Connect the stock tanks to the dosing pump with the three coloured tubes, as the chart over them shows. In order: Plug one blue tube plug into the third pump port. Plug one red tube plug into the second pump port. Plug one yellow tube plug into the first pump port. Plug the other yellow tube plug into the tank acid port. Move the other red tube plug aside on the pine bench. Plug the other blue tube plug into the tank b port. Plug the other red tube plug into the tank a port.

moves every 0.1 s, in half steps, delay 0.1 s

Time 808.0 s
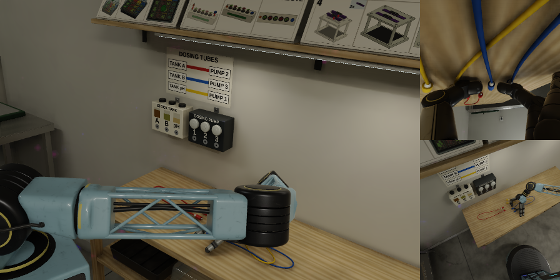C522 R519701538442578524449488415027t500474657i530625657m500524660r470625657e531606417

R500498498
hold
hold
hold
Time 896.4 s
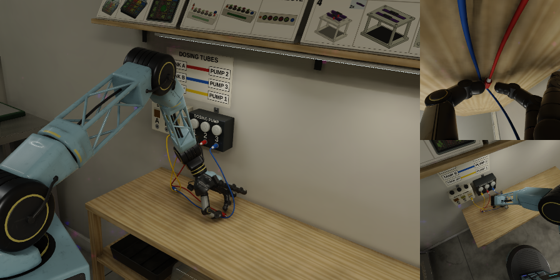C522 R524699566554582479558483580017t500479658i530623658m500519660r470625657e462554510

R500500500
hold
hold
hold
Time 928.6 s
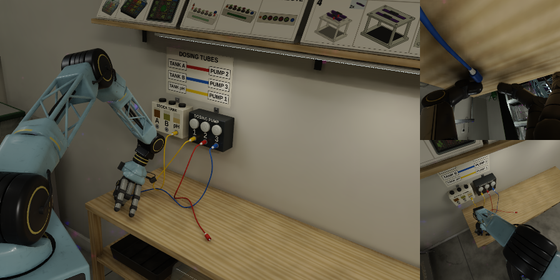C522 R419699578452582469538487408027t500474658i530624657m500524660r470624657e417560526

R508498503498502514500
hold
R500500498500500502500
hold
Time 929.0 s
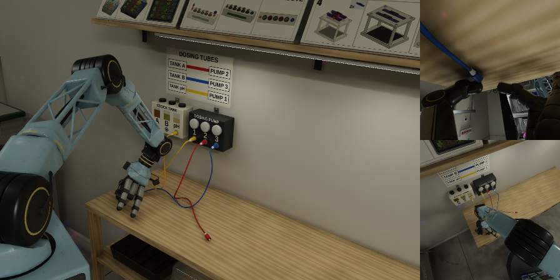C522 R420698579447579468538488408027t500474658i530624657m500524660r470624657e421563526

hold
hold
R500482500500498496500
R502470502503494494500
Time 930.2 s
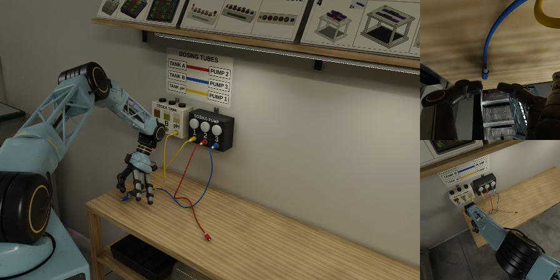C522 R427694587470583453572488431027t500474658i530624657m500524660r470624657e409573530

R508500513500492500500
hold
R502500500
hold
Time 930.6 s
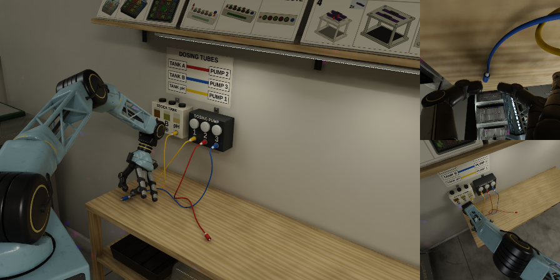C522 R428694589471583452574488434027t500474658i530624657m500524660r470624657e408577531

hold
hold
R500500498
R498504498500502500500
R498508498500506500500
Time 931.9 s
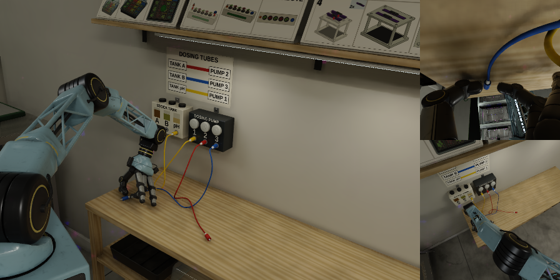C522 R427699588470583453572488431027t500474658i530624657m500524660r470624657e408580531

R500510500
R500510500
R500498498
R502498498
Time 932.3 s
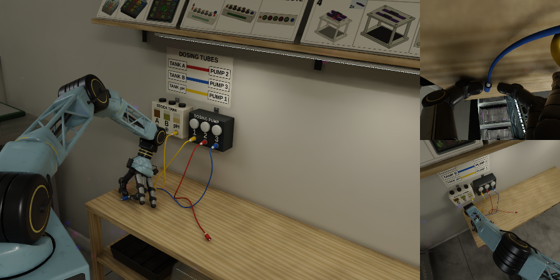C522 R427700588470583454572488431027t500474657i530624657m500524660r470624657e408580531

Rt500499501
hold
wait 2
R502500502t500502500m500498500
Rt500505500m500495500
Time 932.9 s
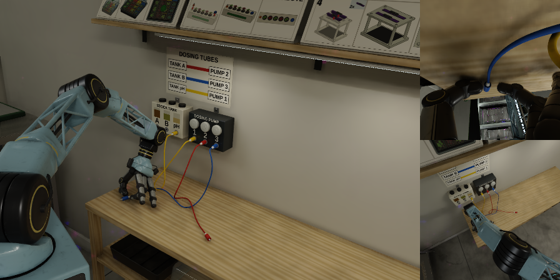C522 R427700589470583453572488431027t500474658i530624657m500524660r470624657e408581531

R502502502
R502502500m500495500
Rt500503500m500495500
Rm500495500
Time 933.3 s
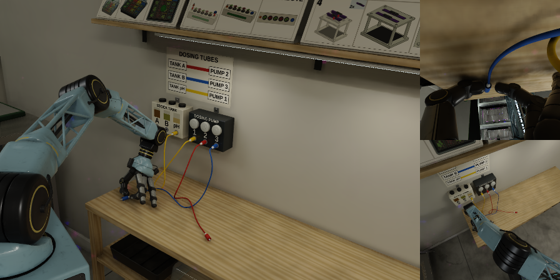C522 R428700589470583453572488431016t500479657i530624657m500518660r470624657e409581531

Rt500503500m500495500
Rt500503500m500495500
Rt500504500m500495500
Rt500504500m500495500
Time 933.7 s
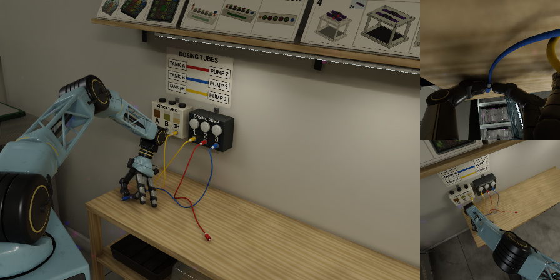C522 R428700589470583453572488431008t500482658i530624657m500513660r470624657e409581531

Rt500499500m500499500
Rt500504497i500497503m500491494r500497503
Rt500510494i500494505m500482488r500493506
R500502500t500514492i500493506m500477484r500493506
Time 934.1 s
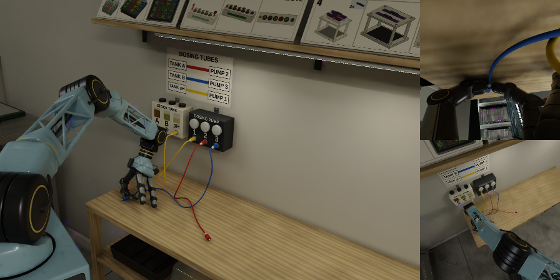C522 R428700589470583453572488431008t500482658i530621660m500512660r470620661e409581531

Ri500492506r500492506
R500498498t500516491i500492506m500476484r500492506
R495480491i500492506r500492506
R486458482i500492505r500492505
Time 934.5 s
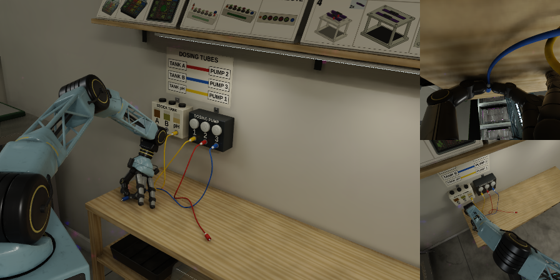C522 R427699588470583453572488431007t500481659i530614666m500512660r470613667e408579531

R474444467t500515490i500492505m500479486r500492505
R465442453t500514491i500492505m500481489r500492505
R465424455500500500500t500512492i500492505m500484491r500492505
R472404464500502500500t500514491i500492505m500482489r500492504
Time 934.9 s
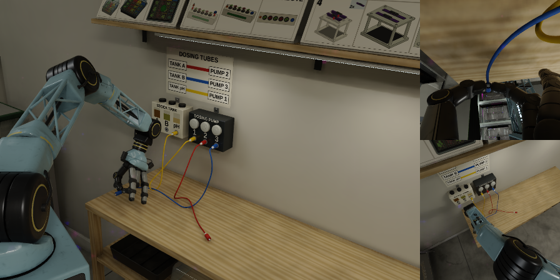C522 R421686580469584454571488431007t500481659i530604672m500511660r470603673e400561526

R486394480504516502500t500515490i500492504m500479487r500496502
R497400496508530503500t500517488m500477485r500497501
R504422502512542503500i500496502r500497501
R502450502514550504500t500516489i500497501m500479487
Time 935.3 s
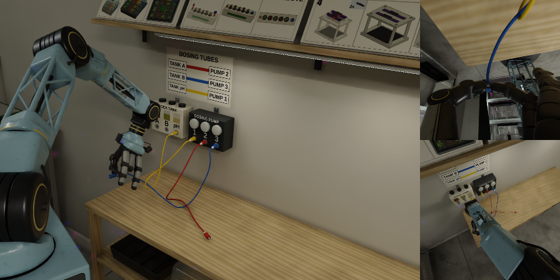C522 R419665578460586467556494417007t500481659i530596676m500511660r470597675e400541517

R502468502516552502500t500513491i500497501m500483490r500496502
R502474502516552500500t500515490m500481488r500498501
R502474502516552498500t500516489m500479487
R502476502517552496500t500517488i500501500m500478486
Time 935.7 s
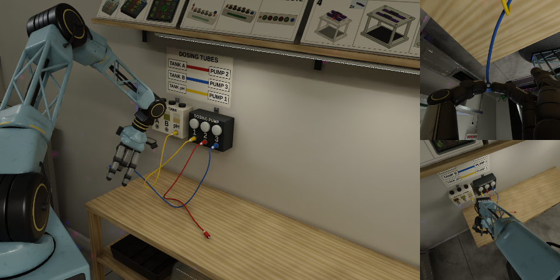C522 R419660579452588495519505402007t500481659i530593677m500511660r470594677e401527508

R502476502517552494500
R502476502515552492500
R503478504515552492500
R505480509515552492500e469456454
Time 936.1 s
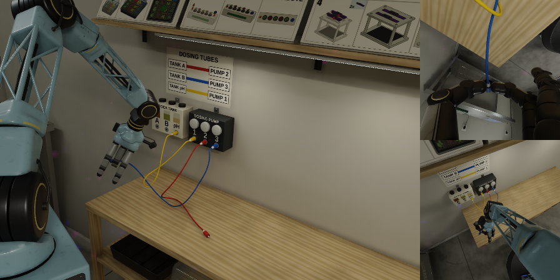C522 R420655581460588524481517403007t500481659i530595676m500511660r470594677e397514497

R507482511513552492500
R509484511511552489500
R510486515511552489500
R512488518514552488500
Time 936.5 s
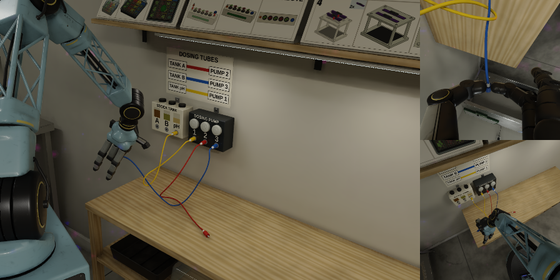C522 R422651584479587545446528420007t500481659i530595676m500511660r470594677e391507489

R512490520512554487500
R513490522512554487500
R517490528512552485500e447506491
R519494528510552485500e437516500
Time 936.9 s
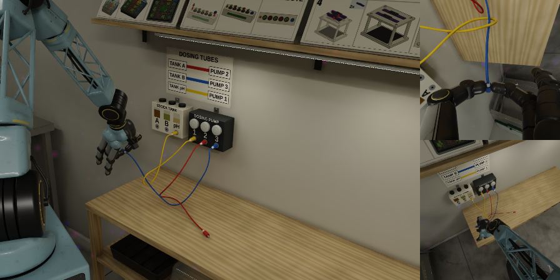C522 R426649589506583555423539450007t500481659i530595676m500511660r470594677e382505485

R518496532510554485500
R522496537510554483500
R523498541508552483500
R525498545508552483500
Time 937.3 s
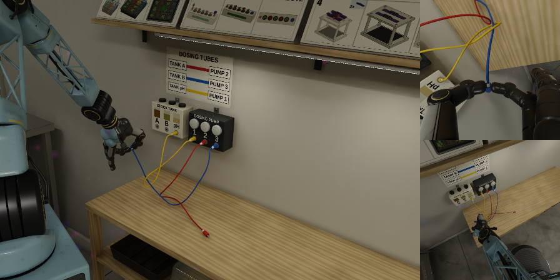C522 R432648596536577552414550486007t500481659i530595677m500511660r470594677e375510488

R527500546506552481500
R525500545505552478500t500517487m500479487
R527500546502552480500
R530502548500550480500
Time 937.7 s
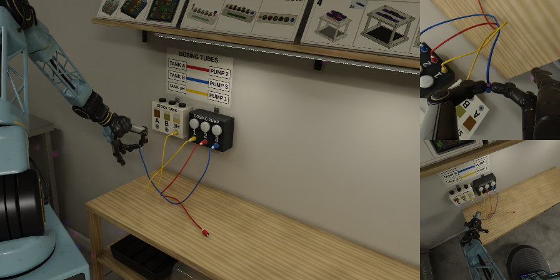C522 R439648605564569535423561521007t500482659i530595677m500511660r470594677e373522499

R536500555498544480500t500516489i500499500m500480489
R537500561496538479500t500516488m500479487
R545498564494530481500t500515489m500480488
R550498569492520483500t500515489m500477485
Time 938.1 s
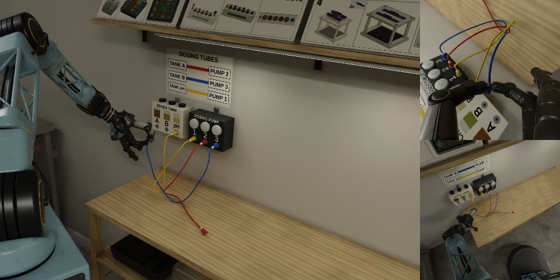C522 R447647617580559511441571539007t500483657i530594677m500513662r470594677e376542514

R545496560494510487500m500475483
R535496545495502491500t500513492i500501500m500474481
R521494527499498494500t500513494m500472479
Rt500511496m500474481
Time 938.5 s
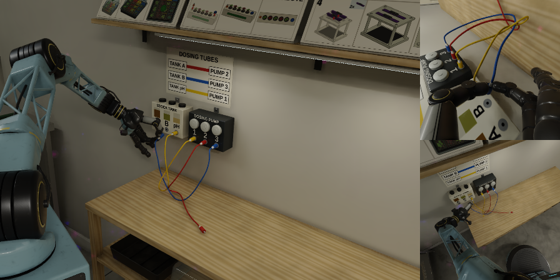C522 R455647627584554505448576539005t500486654i530595676m500514664r470594677e382555522

Rt500508498i500498501m500479485r500498500
Rt500505500i500497501m500484489r500497501
Ri500498500r500499500
Rr500501500
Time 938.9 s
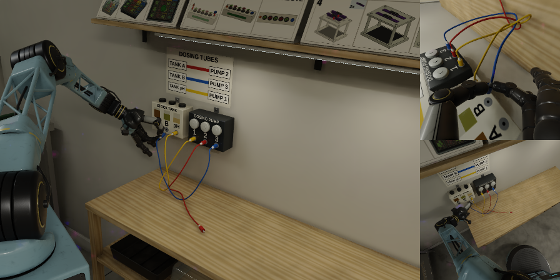C522 R455646627584554505449577539006t500485657i530592677m500514664r470592677e381555522

Ri500502499
hold
hold
hold
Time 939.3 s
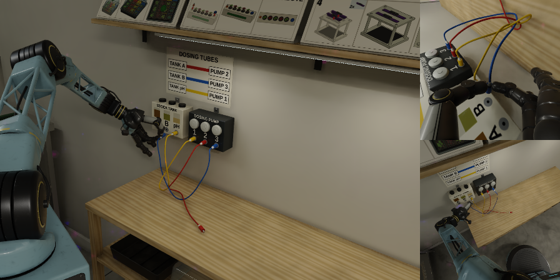C522 R455646627584554506449577539006t500483659i530594676m500513662r470593677e381555522

Rt500509495r500501499
hold
hold
R500498502494506503500
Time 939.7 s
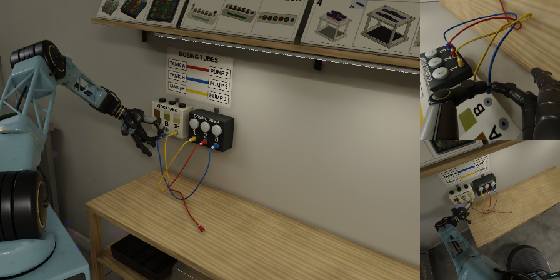C522 R455646627584554505449577538006t500483659i530594676m500513662r470594676e381555522

R502498504487510506500t500509494m500486492
R505498505485514506500m500485491
R503496504483516508500t500511493m500482490
R502496504485512506500t500513492m500480488
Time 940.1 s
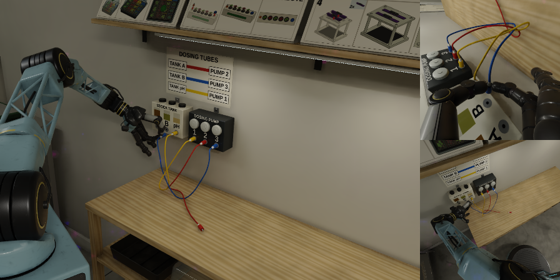C522 R455646627581558492448578535006t500483659i530594676m500513662r470594676e388564526

R502498502491508505500t500514490m500478486
R502498500496506502500t500514491m500479487
R502498500498502500500t500510493i500498501m500484491r500498501
Rt500509494i500499501m500486492
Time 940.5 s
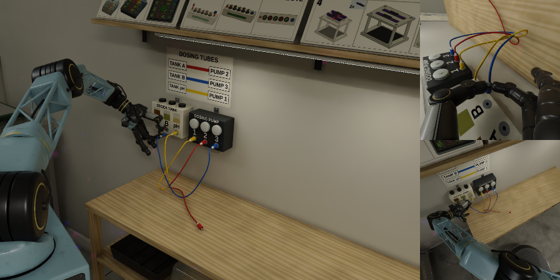C522 R455646628580559486448579533006t500483659i530594676m500513663r470594676e392569528

R500498498r500499501
Ri500501500r500501500
hold
hold
hold
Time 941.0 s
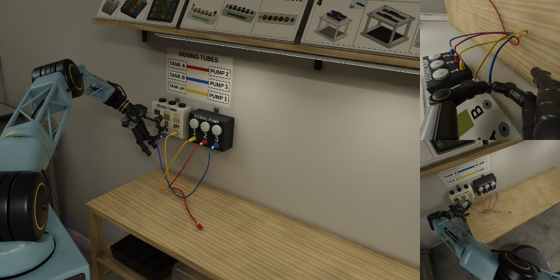C522 R455646628580559486448579533006t500483659i530594677m500513663r470594677e392569528

hold
R495492507500500502500
R492486515498500502500
R494484519498500504500
R498490518498500504500
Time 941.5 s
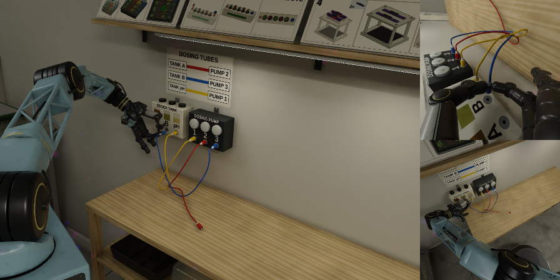C522 R454644630579560485447578532006t500483659i530594677m500513663r470594677e393572529

R502492514
R505496511
R507498509
R509500507
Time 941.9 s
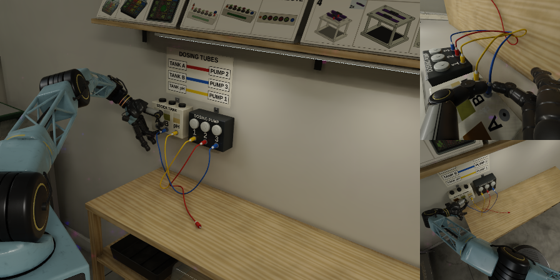C522 R454643633578561485446578532006t500484658i530594677m500513663r470594677e396577530

R507500507t500509494m500485491
R507500507t500510494i500501499m500482489
R507500507t500511493m500480487
R505500505t500506498i500500499m500488493
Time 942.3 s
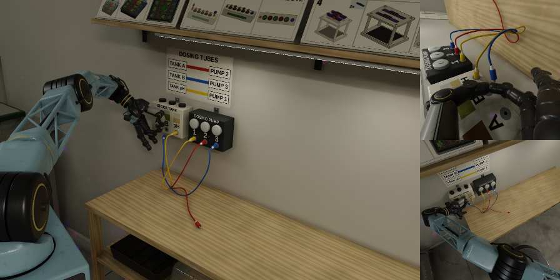C522 R456643635578560485446578532000t500488655i530594676m500506658r470594677e398581531

R503498504t500507497m500486491
R504500502t500509496m500483489
Rt500511495m500481487
R502500500t500512494m500479486
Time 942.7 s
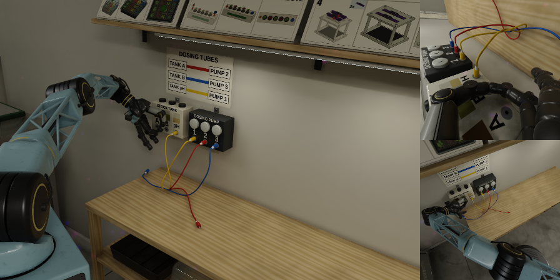C522 R457643635578560485446578532000t500489655i530594676m500505659r470594677e398583531

hold
Rt500509495i500495502m500482488r500495502
Rt500506497i500493503m500488492r500491503
Rt500502499i500491503m500493496r500491503
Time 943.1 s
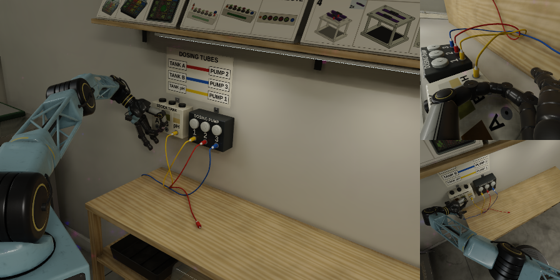C522 R457643635578560485446578532000t500489655i530591677m500506659r470590678e399583531

Rt500498501i500492503m500500499r500491503
Rt500497501i500504499m500501500r500505498
Rt500497501i500514495r500514494
Ri500518492m500500499r500519492
